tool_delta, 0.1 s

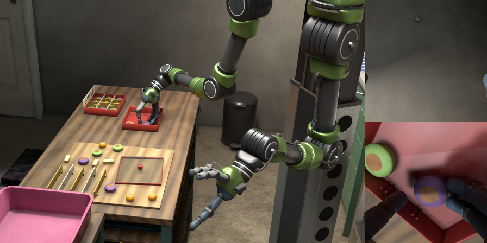R -136 989 1977, -21 96 -18, 74 28 61, 43, tips 0 -30 145, 12 30 147, -12 29 146. L 54 689 961, -74 0 -67, 0 100 0, 126, tips 0 75 145, 12 -74 147, -12 -74 147. Base. Camera 1023, 1 45 89, 100 -3 0

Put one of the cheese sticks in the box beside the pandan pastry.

R500491497521500500500t500500500i500500500m500500500 L500500500i500500500m500500500 B500500500
